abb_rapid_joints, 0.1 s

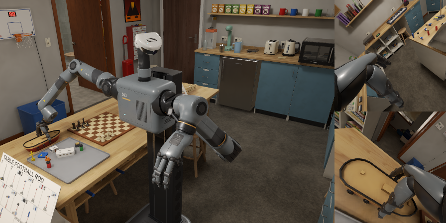R joints 9 108 -66 80 -108 31 -83, 285 -724 53, 0 2 -100, 7 -100 -2, 93, tips 15 -10 123, 28 99 125, 6 99 125, -14 43 56. L joints -3 62 43 132 74 -103 20, 418 440 404, 0 0 -100, -100 0 0, 96, tips 17 13 122, 29 -106 123, 6 -107 125, -18 -107 121. Torso joints 713. Base. Camera 938 838 914, -72 -56 -42, -62 79 0
T_ROB_R: MoveAbsJ [9.2,107.8,-65.9,80.1,-108.5,30.7,-83.2], vmax, fine, tool0;
T_ROB_R: g_MoveTo 93.0;
T_ROB_R: Set_thumb [14.7,-10.1,122.6];
T_ROB_R: Set_index [28.4,99.3,124.7];
T_ROB_R: Set_middle [5.6,99.5,124.8];
T_ROB_R: Set_ring [-13.6,43.0,56.0];
T_ROB_L: MoveAbsJ [-3.2,61.7,42.8,131.8,73.8,-103.1,20.3], vmax, fine, tool0;
T_ROB_L: g_MoveTo 96.0;
T_ROB_L: Set_thumb [16.9,12.6,122.0];
T_ROB_L: Set_index [29.1,-106.0,123.5];
T_ROB_L: Set_middle [5.6,-106.9,124.6];
T_ROB_L: Set_ring [-18.0,-107.0,121.0];
Set_torso [712.9];
Set_base [0.0,0.0,0.0];

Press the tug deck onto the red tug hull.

T_ROB_R: MoveAbsJ [9.2,107.8,-65.9,80.1,-108.3,30.7,-83.3], vmax, fine, tool0;
T_ROB_R: g_MoveTo 96.0;
T_ROB_R: Set_thumb [16.2,-13.6,121.6];
T_ROB_R: Set_index [29.3,105.9,123.7];
T_ROB_R: Set_middle [5.6,107.1,124.8];
T_ROB_R: Set_ring [-13.6,41.0,61.0];
